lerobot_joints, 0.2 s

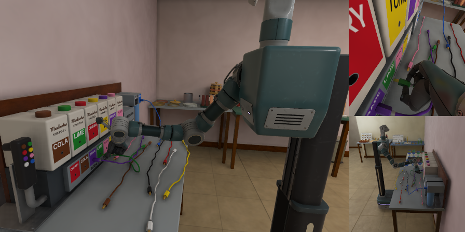R joints 34 17 -28 76 -8 -92 121, 653 -229 872, 44 11 -89, -4 -99 -14, 4, tips 18 33 107, 19 58 108, 6 46 62, -10 43 55, -22 42 50. Torso joints 781. Base. Camera 260 577 1290, 10 -97 -23, -99 -11 3
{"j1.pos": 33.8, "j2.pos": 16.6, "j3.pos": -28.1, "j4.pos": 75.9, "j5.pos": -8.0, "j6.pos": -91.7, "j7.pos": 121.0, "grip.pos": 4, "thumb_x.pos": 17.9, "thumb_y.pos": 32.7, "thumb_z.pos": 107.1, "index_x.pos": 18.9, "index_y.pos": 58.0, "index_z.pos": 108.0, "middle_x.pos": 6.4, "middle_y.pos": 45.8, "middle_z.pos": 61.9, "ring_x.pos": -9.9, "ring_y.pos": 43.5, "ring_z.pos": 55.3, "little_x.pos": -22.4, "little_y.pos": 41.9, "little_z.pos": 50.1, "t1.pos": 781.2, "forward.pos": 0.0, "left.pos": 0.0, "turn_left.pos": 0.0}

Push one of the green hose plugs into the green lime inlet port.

{"j1.pos": 34.0, "j2.pos": 16.5, "j3.pos": -28.1, "j4.pos": 75.6, "j5.pos": -8.1, "j6.pos": -91.8, "j7.pos": 121.1, "grip.pos": 0, "thumb_x.pos": 18.9, "thumb_y.pos": 43.0, "thumb_z.pos": 101.6, "index_x.pos": 20.4, "index_y.pos": 47.8, "index_z.pos": 103.3, "middle_x.pos": 6.5, "middle_y.pos": 45.8, "middle_z.pos": 61.8, "ring_x.pos": -9.9, "ring_y.pos": 43.7, "ring_z.pos": 55.2, "little_x.pos": -22.1, "little_y.pos": 41.9, "little_z.pos": 50.0, "t1.pos": 781.3, "forward.pos": 0.0, "left.pos": 0.0, "turn_left.pos": 0.0}
